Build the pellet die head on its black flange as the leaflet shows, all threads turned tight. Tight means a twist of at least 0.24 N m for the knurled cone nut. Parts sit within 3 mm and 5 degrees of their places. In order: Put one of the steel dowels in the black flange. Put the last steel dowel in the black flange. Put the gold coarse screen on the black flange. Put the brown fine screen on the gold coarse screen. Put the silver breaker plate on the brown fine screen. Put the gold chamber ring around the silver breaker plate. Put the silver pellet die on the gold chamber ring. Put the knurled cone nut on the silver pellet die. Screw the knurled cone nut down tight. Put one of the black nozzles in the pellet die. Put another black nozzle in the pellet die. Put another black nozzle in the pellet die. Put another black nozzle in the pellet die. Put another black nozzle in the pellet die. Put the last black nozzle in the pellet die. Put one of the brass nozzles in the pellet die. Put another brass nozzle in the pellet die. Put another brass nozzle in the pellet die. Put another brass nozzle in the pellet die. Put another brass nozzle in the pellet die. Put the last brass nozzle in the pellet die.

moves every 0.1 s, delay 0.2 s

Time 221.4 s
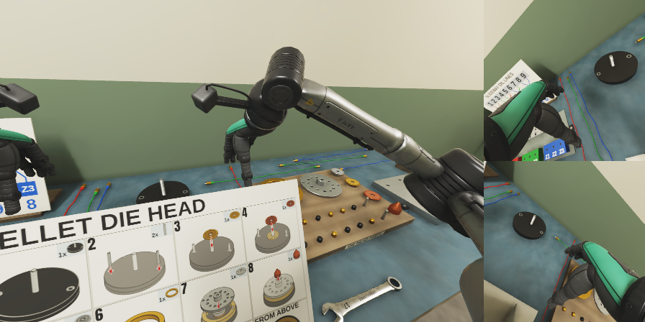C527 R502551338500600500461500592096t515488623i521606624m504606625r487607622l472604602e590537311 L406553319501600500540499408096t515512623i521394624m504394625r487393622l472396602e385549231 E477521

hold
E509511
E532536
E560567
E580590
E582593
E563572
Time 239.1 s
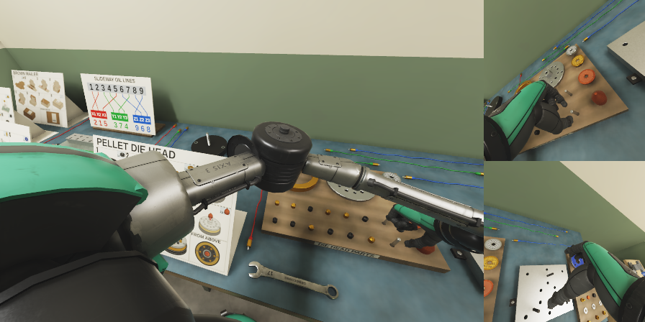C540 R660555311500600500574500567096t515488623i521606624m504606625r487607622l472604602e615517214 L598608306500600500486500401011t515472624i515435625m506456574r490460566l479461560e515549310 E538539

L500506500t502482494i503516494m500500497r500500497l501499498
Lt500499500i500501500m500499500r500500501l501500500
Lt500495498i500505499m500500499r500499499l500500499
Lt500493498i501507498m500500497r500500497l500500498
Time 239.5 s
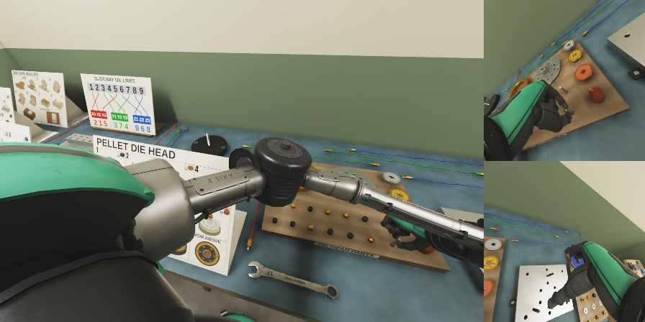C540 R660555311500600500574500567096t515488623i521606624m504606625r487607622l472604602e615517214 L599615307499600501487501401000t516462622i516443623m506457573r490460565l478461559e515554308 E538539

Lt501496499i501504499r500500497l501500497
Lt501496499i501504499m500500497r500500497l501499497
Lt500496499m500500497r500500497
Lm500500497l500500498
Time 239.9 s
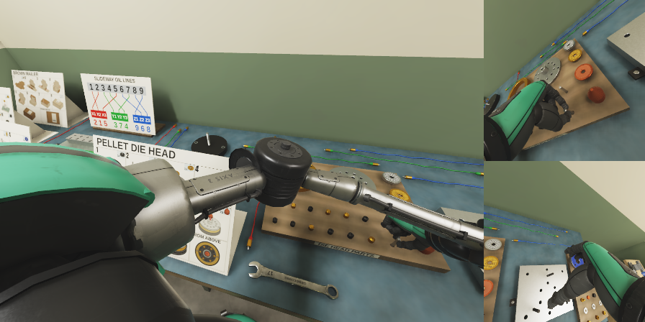C540 R660555311500600500574500567096t515488623i521606624m504606625r487607622l472604602e615517214 L599615307499600501487501401000t516462623i516443624m506456570r490460562l479461556e515554308 E538539

Li500504499m500500497r500500497l500500498
Lm500500497l500500498
Lm500500497r500499498l500499498
hold
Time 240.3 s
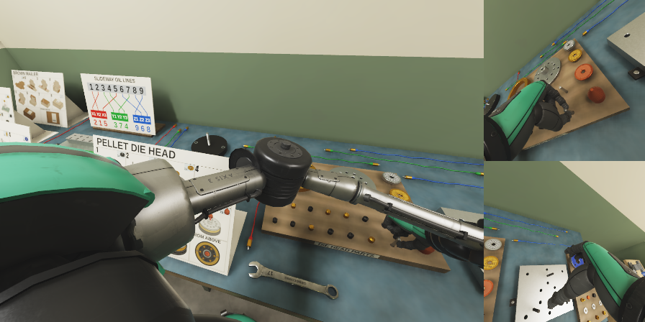C540 R660555311500600500574500567096t515488623i521606624m504606625r487607622l472604602e615517214 L599615307499600501487501401000t516462623i517443624m506456566r490460559l479460554e515554308 E538539

L500499500t501496499m500499498r499499499l500499499
L500496500r499499499l500499499
L500493500
L499491500r500499499
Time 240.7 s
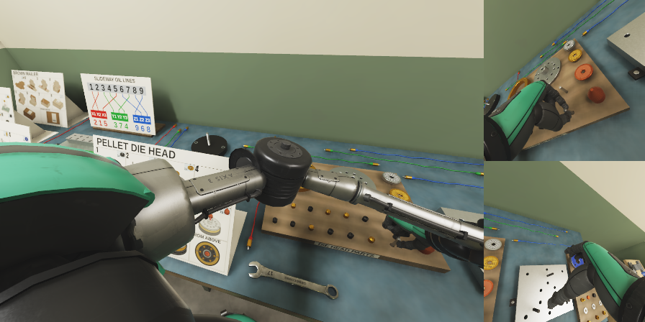C540 R660555311500600500574500567096t515488623i521606624m504606625r487607622l472604602e615517214 L599615307499600501487501401000t515462623i516443624m507456564r490459557l478459552e515554308 E538539

L499494500r500498499
L500497500
hold
hold
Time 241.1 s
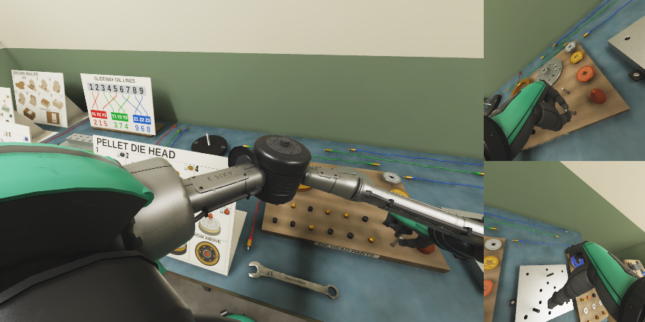C540 R660555311500600500574500567096t515488623i521606624m504606625r487607622l472604602e615517214 L598612307499600501487501401000t516462623i516443624m507455563r490458556l478458551e515553309 E538539

hold
L500494500t500496499
L499488500
L496479503
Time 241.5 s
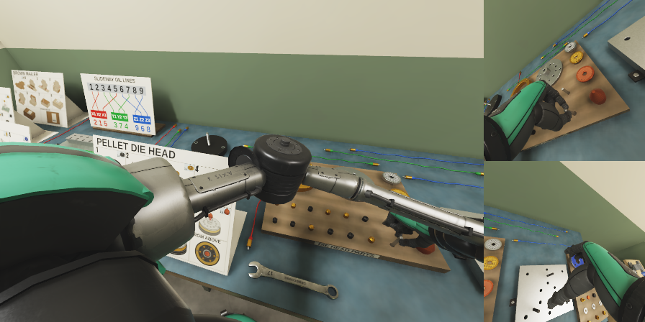C540 R660555311500600500574500567096t515488623i521606624m504606625r487607622l472604602e615517214 L599612307499600501487501401000t516462623i516443624m507455563r490457556l478458551e515553309 E538539

L492472507500499500500
L481468515500497500500i501505499
L470469524500495501500e477485528
L460474532500494501500e468487533
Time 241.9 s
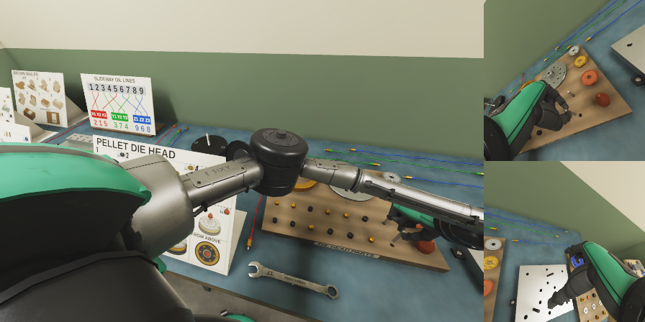C540 R660555311500600500574500567096t515488623i521606624m504606625r487607622l472604602e615517214 L597604308499600501488501401000t516462623i516443624m507455563r490457556l478458551e514550311 E538539

L455478537500493500500t500495499e462491533
L452483539500493500500e457494531
L451487539500493501500e456488528
L450490539500492501500t501494498i501506498e454483525
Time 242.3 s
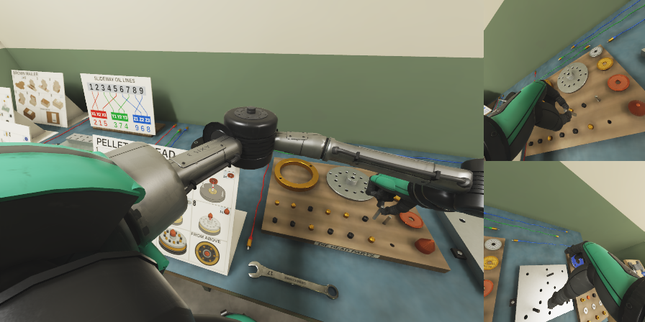C540 R660554311500600500574500567096t515488623i521606624m504606625r487607622l472604602e615517214 L583593319500600501495501400000t516462623i516443624m507455563r490457556l478458551e502545324 E538539

L450492539500492501500e453487521
L450494539499492501500e451493517
L450495539499493501500e450496513
L451495540500493500500e450496509
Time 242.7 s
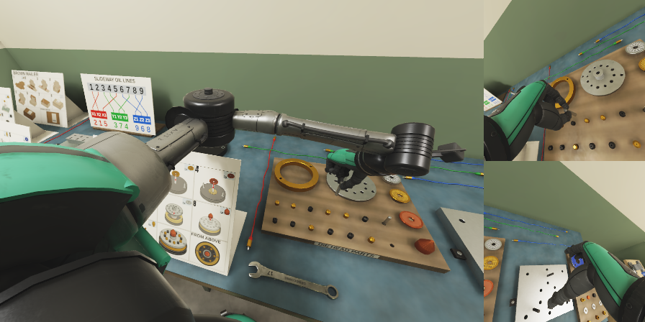C540 R660555311500600500574500567096t515488623i521606624m504606625r487607622l472604602e615517214 L563589335500600501506501400000t516462623i517443625m507455563r490457556l478458551e483540334 E538539

L451496539500493500500e451497505
L452498538500493501500e454497502
L454499536500493501500e458498499
L461499531500494501500e465499497
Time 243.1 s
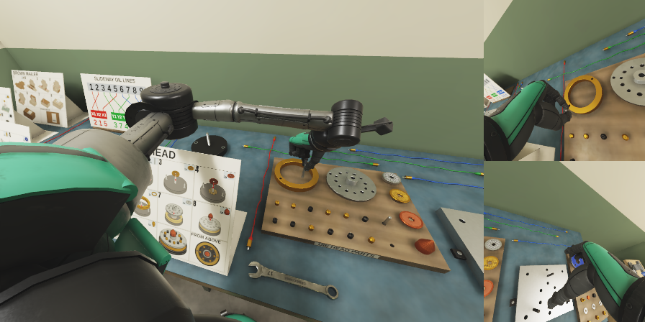C540 R660555311500600500574500567096t515488623i521606624m504606625r487607622l472604602e616517214 L543587351500600501516501401000t516462623i517443625m507455563r490457556l478458551e462539338 E538539

L469499525500495500500e473498497
L478500518501496500500
L485501512
L493498506
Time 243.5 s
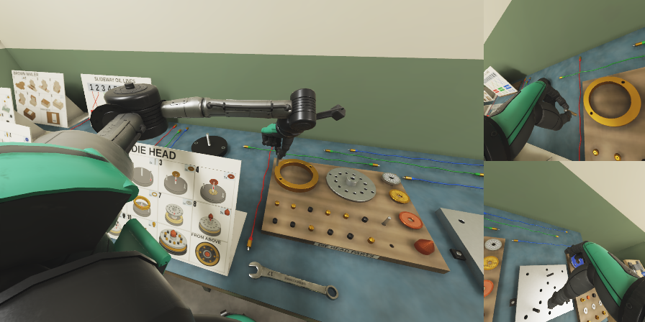C540 R660555311500600500574500567096t515488623i521606624m504606625r487607622l472604602e616517214 L527587364499600500524500403000t516462623i517443625m507455563r490457556l478458551e447538337 E538539

hold
hold
hold
hold
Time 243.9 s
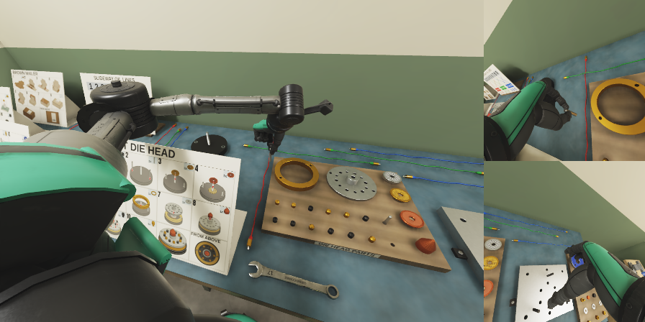C540 R659554311500600500574500567096t515488623i521606624m504606625r487607622l472604602e615517214 L522586367499600501526501403000t516462623i517443625m507455563r490457556l478458551e443537336 E538539

hold
Le501490500
Le502480500
Le503476500
Le503475499
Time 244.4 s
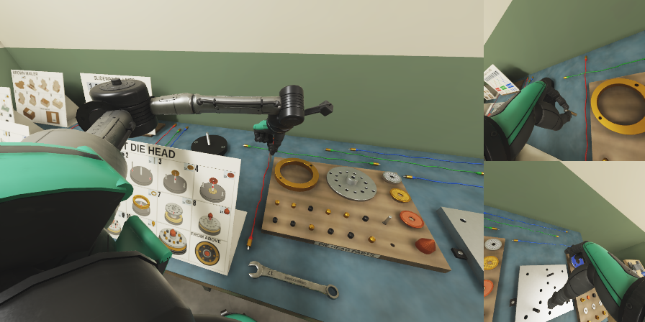C540 R660554311500600500574500567096t515488623i521606624m504606625r487607622l472604602e615517214 L522586367499600501526501403000t516462623i517443625m507455563r490457556l478458551e443537336 E538539

Re500497501 Le504475498
L500498500500500500500e505472497
Le506476497
L500499500499500500500e507475496
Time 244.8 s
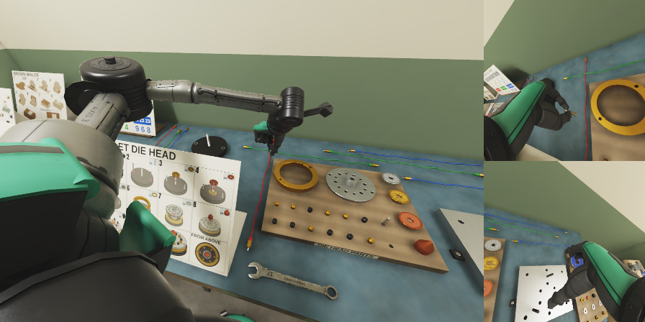C540 R660555311500600500574500567096t515488623i521606624m504606625r487607622l472604602e615517214 L523587367500600502526502403000t516462623i517443625m507455563r490457556l478458551e444527336 E538539

Le505479496
hold
L499500499
hold
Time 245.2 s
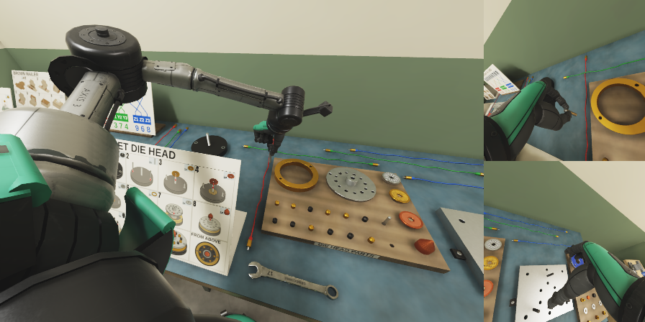C540 R660555311500600500574500567096t515488623i521606624m504606625r487607622l472604602e615517214 L522587367499600501526501403000t516462623i517443625m507455563r490457556l478458551e447517335 E538539

Lt502495499
hold
L497499502
L493497505500499500500
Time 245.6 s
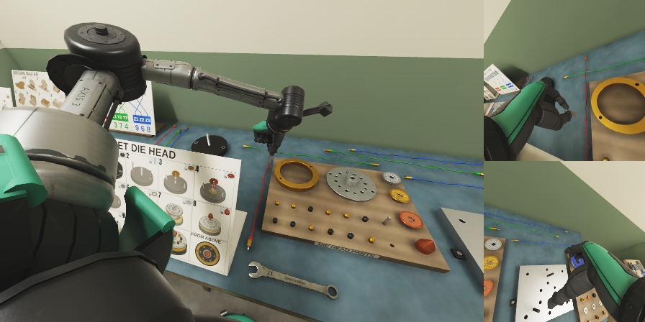C540 R660555311500600500574500567096t515488623i521606624m504606625r487607622l472604602e615517214 L522587367499600500526501403000t516462624i517443625m507455563r490457556l478458551e447516335 E538539

L486496511500498500500
L478495518500496500500
L469496525500495500500
L461496531501494500500
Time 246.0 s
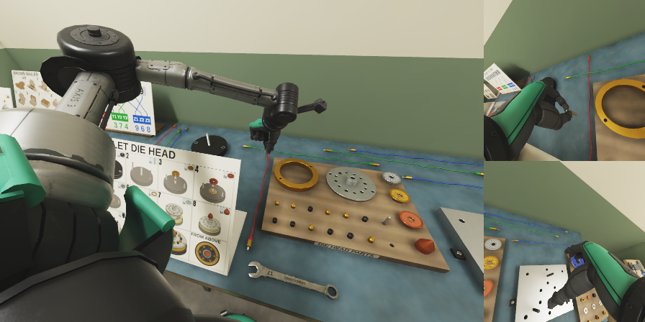C540 R660555311500600500574500567096t515488623i521606624m504606625r487607622l472604602e615517214 L518586370499600500528501404000t517462624i517443625m507455563r490457556l478458551e444517334 E538539

L454497536501493500500
L451498539500493500500
L450500540500493501500
L450501540500493501500
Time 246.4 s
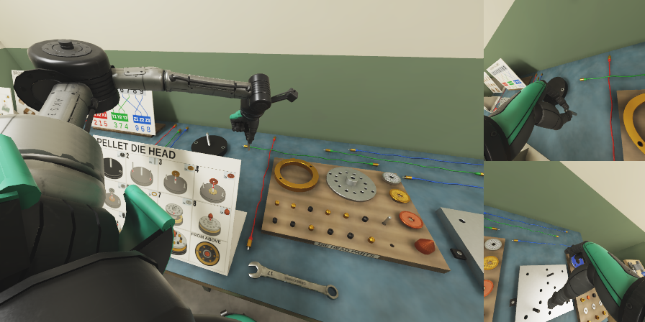C540 R660555311500600500574500567096t515488623i521606624m504606625r487607622l472604602e615517214 L505584381500600501535501406000t517462624i517443625m507455563r490457556l478458551e433520332 E538539

L450502540501493500500t499494498i500507498
L450503540501492500500
L450506540501492500500
L450507540501493501500
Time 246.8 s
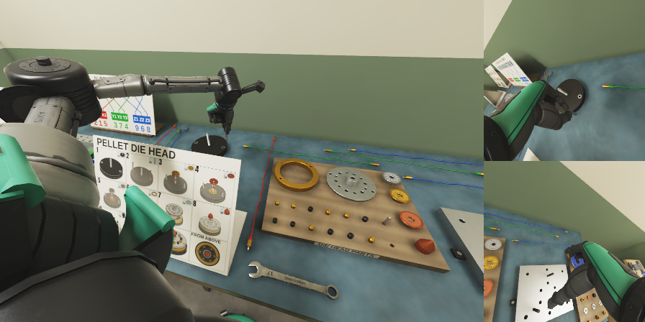C540 R660555311500600500574500567096t515488623i521606624m504606625r487607622l472604602e615517214 L484585397499600500544500410000t517462624i516443625m507455563r490457556l478458551e424525328 E538539

L451510540501493501500
L452513539501493500500
L454519537501493500500
L457524535501493500500
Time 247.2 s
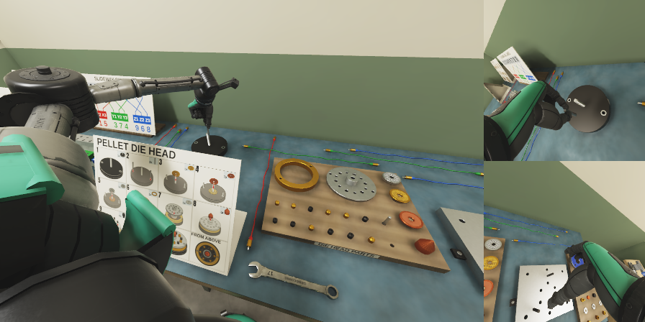C540 R660555311500600500574500567096t515488623i521606624m504606625r487607622l472604602e616517214 L461589415499600500554501416000t516462624i516443625m507455563r490457556l478458551e421528327 E538539

L466527528501495501500
L476528520501496500500
L487525511
L495520505500499500500
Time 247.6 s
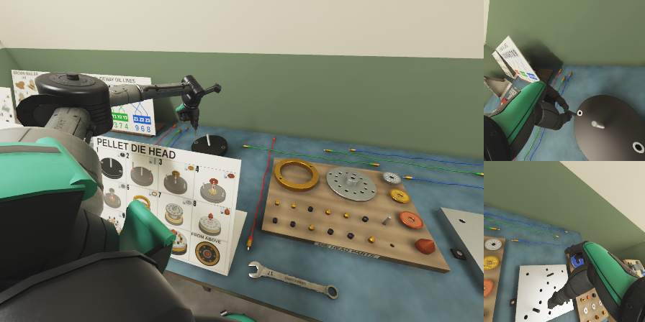C540 R660555311500600500574500567096t515488623i521606624m504606625r487607622l472604602e616517214 L445598428499600500561501421000t516462624i516443625m507455563r490457556l478458551e426532330 E538539

L499512501
hold
L501500500501500500500
Le501495500
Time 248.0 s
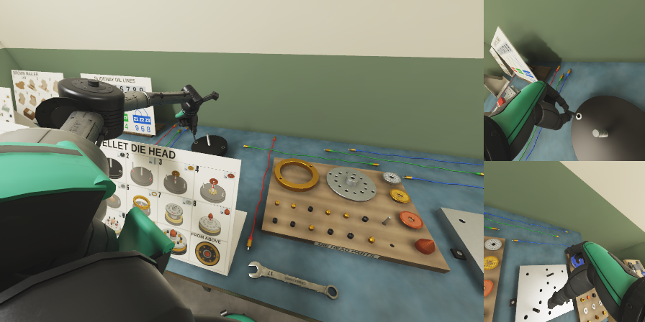C540 R660555311500600500574500567096t515488623i521606624m504606625r487607622l472604602e615517214 L442605430499600500562501422000t516462624i516443625m507455563r490457556l478458551e430535332 E538539

hold
hold
L500503498501501498500
L500506497502502496500
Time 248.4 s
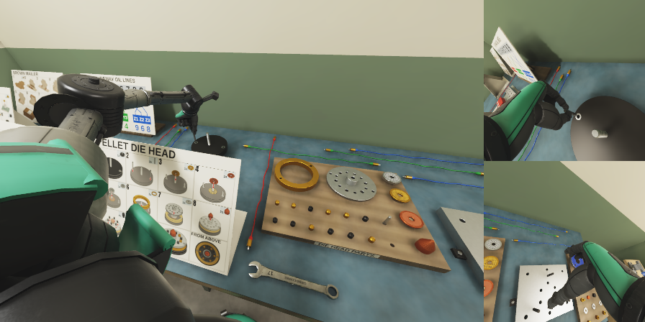C540 R660555311500600500574500567096t515488623i521606624m504606625r487607622l472604602e615517214 L442605431499600501562501422000t516462624i516443625m507455563r490457556l478458551e431533332 E538539

L499507497501502497500
L500505498
L500504499
L501504500
